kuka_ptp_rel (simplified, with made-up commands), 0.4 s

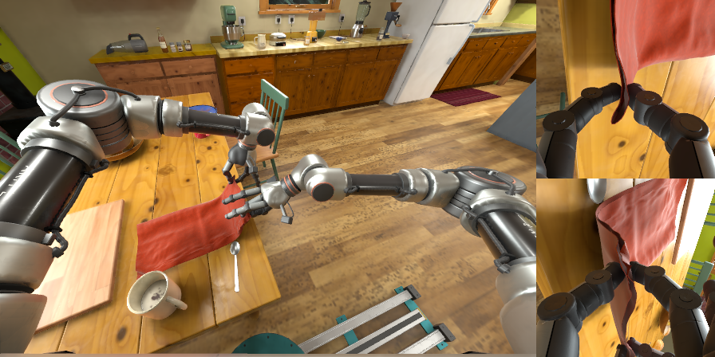R joints 75 35 -89 124 91 -39 -30, 444 64 853, -16 78 -60, -29 55 79, 0, tips 0 -9 146, 23 77 145, 0 7 148, -23 78 145. L joints 101 13 -109 91 103 -97 6, 582 123 858, -13 38 -91, -34 85 40, 0, tips 0 7 146, 23 -92 138, 0 -10 148, -23 -92 138. Torso joints 583. Base. Head 0 45. Camera 131 0 1315, 71 0 -71, 0 -100 0

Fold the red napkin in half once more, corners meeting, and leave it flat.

R: PTP_REL {A1 10.38, A2 -10.81, A3 -3.31, A4 0.60, A5 -7.97, A6 -11.48, A7 18.53}
L: PTP_REL {A1 2.80, A2 11.70, A3 2.55, A4 12.01, A5 -1.16, A6 5.23, A7 0.53}
L: GRIP(0.3)
L: SET_thumb({thumb_x 0.0, thumb_y -3.3, thumb_z -3.0})
L: SET_index({index_x 0.0, index_y 2.6, index_z 1.4})
L: SET_middle({middle_x 0.0, middle_y 4.9, middle_z -3.5})
L: SET_ring({ring_x 0.0, ring_y 2.6, ring_z 1.4})
